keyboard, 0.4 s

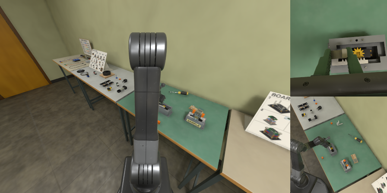R 126 535 624, 32 86 41, 78 1 -63, 28. Base. Camera 618, 0 61 79, 100 0 0

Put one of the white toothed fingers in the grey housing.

> f5 x28
